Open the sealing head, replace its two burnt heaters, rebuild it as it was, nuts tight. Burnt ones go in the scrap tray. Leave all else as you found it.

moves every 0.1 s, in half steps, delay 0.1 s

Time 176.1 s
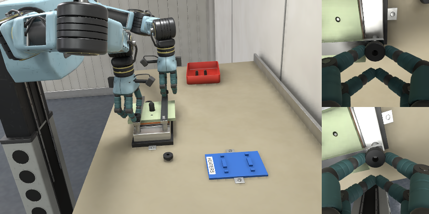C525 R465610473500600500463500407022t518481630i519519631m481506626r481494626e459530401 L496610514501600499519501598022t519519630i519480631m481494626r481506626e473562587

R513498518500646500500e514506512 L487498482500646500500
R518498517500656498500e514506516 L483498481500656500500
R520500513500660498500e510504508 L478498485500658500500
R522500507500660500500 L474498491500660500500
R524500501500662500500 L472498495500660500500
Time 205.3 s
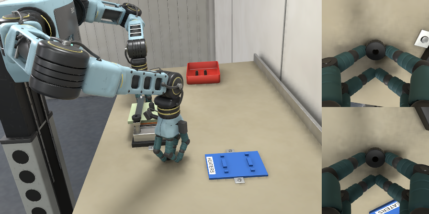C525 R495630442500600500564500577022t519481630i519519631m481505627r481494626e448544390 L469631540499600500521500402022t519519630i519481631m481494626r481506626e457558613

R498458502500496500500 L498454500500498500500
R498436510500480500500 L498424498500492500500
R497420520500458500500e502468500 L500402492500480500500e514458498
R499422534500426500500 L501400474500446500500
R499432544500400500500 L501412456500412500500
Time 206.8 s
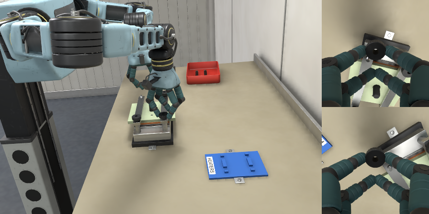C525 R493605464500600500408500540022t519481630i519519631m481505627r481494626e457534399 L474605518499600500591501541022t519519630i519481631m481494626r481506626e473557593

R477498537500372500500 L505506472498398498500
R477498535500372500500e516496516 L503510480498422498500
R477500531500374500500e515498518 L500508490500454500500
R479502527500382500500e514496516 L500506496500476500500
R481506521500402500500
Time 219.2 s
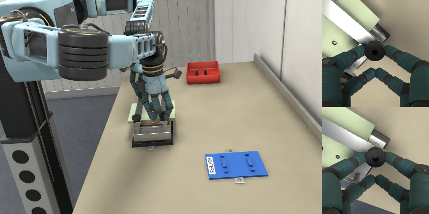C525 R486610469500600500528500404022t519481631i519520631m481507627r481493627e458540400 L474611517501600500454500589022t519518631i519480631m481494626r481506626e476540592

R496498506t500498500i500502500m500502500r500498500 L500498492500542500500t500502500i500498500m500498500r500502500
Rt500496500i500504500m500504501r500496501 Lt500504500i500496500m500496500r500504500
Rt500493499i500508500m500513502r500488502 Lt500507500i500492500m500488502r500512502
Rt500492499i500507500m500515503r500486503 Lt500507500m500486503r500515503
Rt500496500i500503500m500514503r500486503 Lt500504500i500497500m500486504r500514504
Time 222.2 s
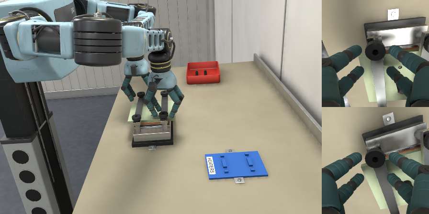C525 R491610475500600500400500509038t519473631i519527631m481526631r481474631e464536406 L471610510499600499600501508038t519527631i519473631m481474631r481526631e475557587

R474500491500340500500t500505500i500495500m500491500r500505500e490496488 L520500515502340500500t500495500i500505500m500505500r500495500
R478500487500340500500e488498486 L515500518500340500500
R486498490500392500500t500505500i500495500m500496500e492498492 L510498514500394498500t500495500i500505500m500505500r500495500
R496498500500486500500t500505500i500495500m500496500r500505500e500500500 L500498502500488498500t500495500i500505500m500505500r500495500
R506498508500574500500t500501500i500495500r500505500 L490500492500576500500t500495500i500505500m500505500r500495500
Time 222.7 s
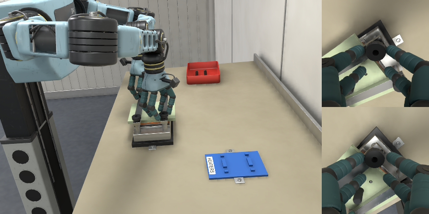C525 R487610473500600500437500422028t519478631i519522631m481520631r481478631e462536404 L474610513500600499549501587028t519522631i519478631m481479631r481521631e473561589

R514500512500630500500t500502500i500498500m500499500r500501500 L482500485500630500500t500497499i500505499m500504499r500496499
R520500511500652500500t500507497i500490496m500491497r500508497e512504514 L478500485500650500500t500492497i500514495m500512495r500488495
R524500507500658500500t500514495i500482493m500483493r500516493e510502512 L474500489500658500500t500486494i500522490m500520491r500480491
R524500501500660500500t500517493i500476489m500478490r500521490e506504506 L474498495500660500500t499484494i500524490m500520491r500480491
R522498495500660500500i500477490m500484493r500516493e504504506 L472498501500660500500t499484493i500525489m500515493r500485493
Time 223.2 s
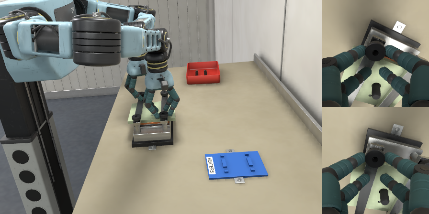C525 R490610475500600500400500499023t519481630i519520631m481509627r481490627e464537406 L471611511500600500598500517022t519519630i519481631m481493626r481507626e475557587

R520498489500660498500t500516494i500475489r500511495e500506500 L474498507500660500500t499484494m500510496r500490496
R516498484500662498500m500491496r500510496e496502496 L476498511500660500500t500484494
R513498480500662500500e494504492 L478498515500660500500m500510495
R509498478500662500500e492506490 L481498519500658500500
R505498476500660500500e488506484 L487498524500658500500
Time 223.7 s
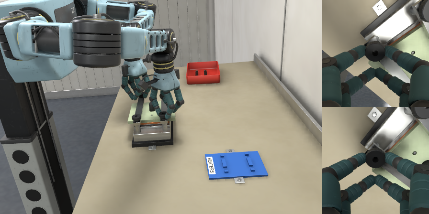C525 R494610473500600500455500589022t518481630i519519631m481505626r481494626e463537405 L467611512500600500560500420022t519519630i519481631m481494627r481506627e476552588

R499498474498660500500e486502484 L491498526500660500500
R493498476500660500500e486504484 L497498526500660500500
R489498478500660500500e485502482 L503498524500660500500
R483498479500660500500e485504482 L509498522500660500500
R478498483500660500500e484502484 L513498520500660500500
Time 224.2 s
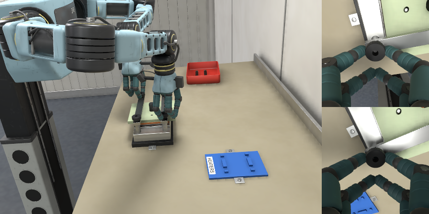C525 R494610468500600500560500580022t519481630i519519631m481505626r481494626e460538401 L466611517500600500455500411022t519519630i519481631m481494627r481506627e475547593

R476498487500662500500e486504486 L518498517500660500500
R474498493500662502500e488504488 L520498511500660500500
R472498499500662502500e492508494 L522498507500660500500
R474498503500660502500e496506496 L524498501500660500500
R476498509500660500500e500504500 L522498495500660500500
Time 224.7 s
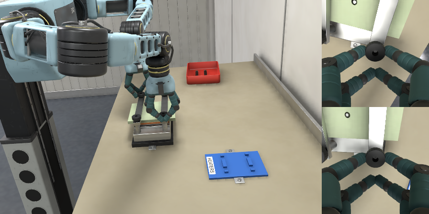C525 R489610466500600500598500482022t519481630i519519631m481505626r481494626e457539398 L470611520500600501400500500022t519519630i519481631m481494627r481506627e474543594

R478498513500660500500 L520498491500660500500
R481498517500660500500t500508498i500487496m500495498r500505498 L518498485498660498500t500492498i500513496m500505498r500495498
R485498522500662500500t500501500i500501500m500499500r500499500 L515498480498660500500t500499500i500501500m500501500r500501500
R489498520500634500500t500498500i500503500m500502500r500498500e512506512 L509498482500634500500t500502500i500498500m500498500r500502500
R494500514500588500500t500497499i500505500m500504500r500496500 L504498488500586500500t500504500i500496500m500496500r500504500
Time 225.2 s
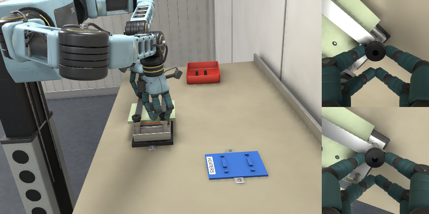C525 R486610469500600500528500404025t519479631i519520631m481506627r481492627e458541400 L474611517500600500454500589024t519520631i519480631m481494627r481507627e476540592

Rt500493500i500507500m500513502r500489502 Lt500507500i500493500m500487502r500512502
Rt500493500m500516503r500486503 Lt500508500i500493500m500485503r500515503
R496498502t500495500i500503500m500515503r500487503 Lt500504500i500497500m500486503r500514503
Rt500500501m500510502r500490502 Lt500501500m500490502r500510502
Rt500502500m500506501 Lt500499500m500494501r500506501
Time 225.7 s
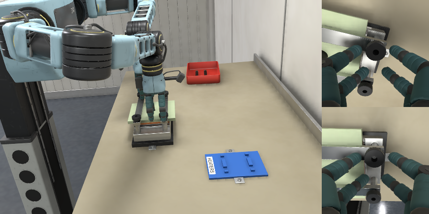C525 R485610470500600500501500400039t519472631i519527631m481521630r481479630e459541400 L475611516500600500480500598039t519528631i519473631m481479630r481521630e476540591

Rm500504501r500496501 Lt500499500m500496501
hold
L498500502
R498500502
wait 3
R500500492500452500500 L496500508500452500500
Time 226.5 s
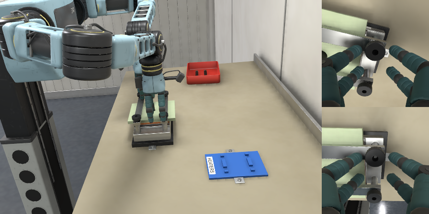C525 R485610471500600500501500400037t519474631i519527631m481526631r481474631e459541400 L475611516500600500480500598038t519527631i519473631m481474631r481526631e476540591

R502500484500402500500 L492500516500404500500
R507500480500362500500e492492492 L485500520500364500500
R511498480500346500500e492490492 L481500519500348500500e491506518
R515498482500342500500e496490496 L478500515500342500500
R518500485500340500500e498492498 L476500511500340500500
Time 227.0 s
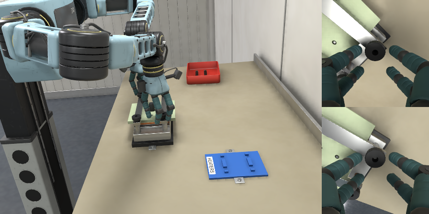C525 R487610468500600500567500426037t519474631i519527631m481526631r481474631e457539399 L473611519500600500420500560038t519527631i519473631m481474631r481526631e475541594

R522500491500340500500e502492500 L474500505500340500500
R524498497500340500500e506494504 L472498499500340500500
R522498503500338500500e512496510 L474498495500340500500
R522498507500338500500e514496514 L474498489500340500500
R520500513500338500500e516496516 L478500485500340500500
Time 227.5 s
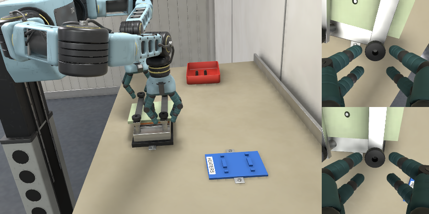C525 R491610466499600500596501527037t519474631i519527631m481526631r481474631e459538400 L468611519500600500410500456037t519527631i519473631m481474631r481526631e474545594

R517500519500340500500e517496521 L483500481500340500500
R513500522500340498500e517496521 L489500478500340500500
R507498524500340498500e517498521 L493500476500340500500
R501498524500340500500e515494520 L499498476500340500500
R497498526500340500500 L503498476500340500500
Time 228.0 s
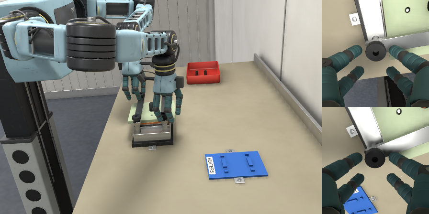C525 R495611470500600500518500598037t519474631i519527631m481526631r481474631e462538404 L466611515500600500499500400037t519527631i519473631m481474631r481526631e475549590

R491498524500340500500 L509500478500340500500
R487498524500340500500 L513500480500340500500
R481498519500338500500e508498512 L516500484500340500500
R478500515500338500500e506494508 L518500491500342500500
R474500511500340500500e502492502 L520500495500342500500e498514498
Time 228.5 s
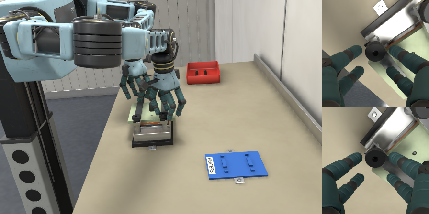C525 R493611474500600500420500560037t519474631i519527631m481526631r481474631e464537406 L468611511499600500589501455037t519527631i519473631m481474631r481526631e475555587

R472498507500340500500e498494498 L522500501500340500500e492524502
R472498501500340500500e496496496 L522498505500340500500
R474498495500340500500t500504500i500495500m500496500r500504500e492496490 L522498511500340500500t500495500i500505500m500505500r500496500
R476500489500340500500e488496484 L518500515500340500500t500490500
R480498485500356500500t500504500i500495500m500496500r500504500e488494486 L513500518500356498500t500496500i500505500m500505500
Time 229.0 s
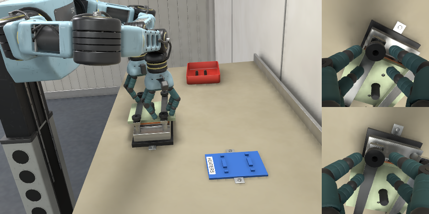C525 R488610475500600500406500465036t519475631i519526631m481526631r481474631e463536406 L473611511499600499587501550036t519526631i519474631m481475631r481525631e474559588

R490500494500438500500t500504500i500495500m500496500r500504500e496498496 L504500508500438500500t500496500i500505500m500505500r500496500
R502500504500532500500t500504500i500495500m500496500r500504500e504500504 L494500496500534500500t500501500i500505500m500505500r500496501
R512500510500608500500t500504500i500495500m500496500r500504500 L486500488500608500500
R518500513500644500500t500501500i500498500m500499500r500501500 L480500485500644500500t500499500i500502499m500501500r500500501
R522500509500656500500t500506498i500490496m500492497r500508497e510508512 L476498489500656498500t500492498i500511496m500509497r500492497
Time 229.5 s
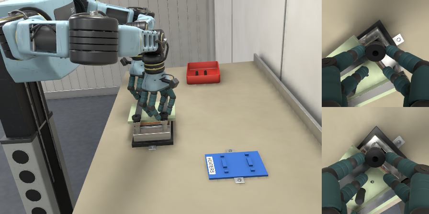C525 R488610474500600500415500447025t518479631i519520631m481519631r481481631e463536405 L473611512500600499575501566026t519522631i519479632m481482631r481519631e474559588

R522500505500660500500t500512495i500481492m500484493r500517493e508504510 L474498495500658500500t500486495i500520492m500517492r500483492
R522500497500660500500t500516494i500475489m500479491r500522491e504506504 L474498499500660500500t500483494i500524490m500522490r500478490
R522498493500660500500r500516493e502506502 L474498503500660500500m500516492r500484492
R518498487500660500500t500516494i500475489m500490496r500510496e498504498 L474498509500660500500t500483494i500525489r500490495
R517498482500662498500e494502492 L476498513500660500500
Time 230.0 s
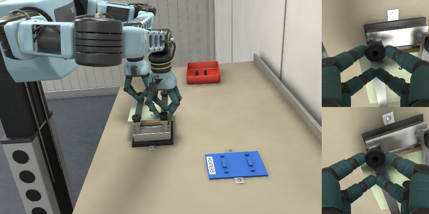C525 R493611475499600500414500552022t518481630i519519631m481506626r481495626e464537406 L469611511499600500593501463022t519519630i519481631m481495626r481507626e475554587

R511498478500662498500e492504490 L479498519500660500500
R507498476500662500500e490506488 L483498522500660500500
R501498476500660500500e488504486 L489498526500660500500
R495498476500660500500e487506482 L495498526500660500500
R489498478500660500500e485502482 L501498526500660500500
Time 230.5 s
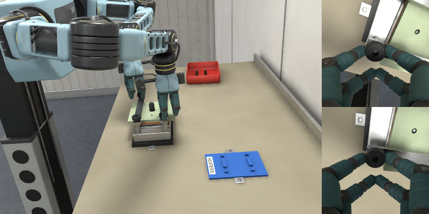C525 R495611470500600500509500600022t518481630i519519631m481506626r481495626e461538403 L466611515500600500509500400022t519519631i519481631m481495626r481507626e475549590

R485498480500660500500e485502482 L505498524500658500500
R481498481500660500500e484502484 L511498522500658500500
R476498487500660502500e488504486 L515498520500660500500
R474498491500662502500e488504490 L518498515500660500500
R472498497500662502500 L522498511500660500500
